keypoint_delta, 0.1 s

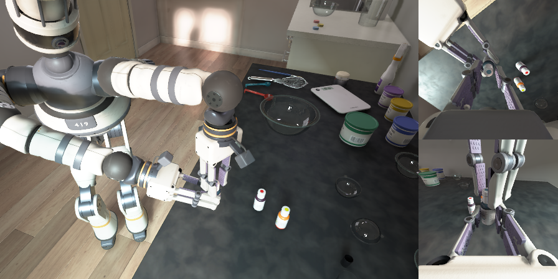R 21 492 391, 96 22 -16, -17 0 -99, 26. L 28 445 389, 0 100 0, 77 0 64, 29. Camera 598, 2 64 77, 100 -3 0

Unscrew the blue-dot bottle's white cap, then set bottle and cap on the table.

R500500499496499476504499526 L500500500497500498504500504
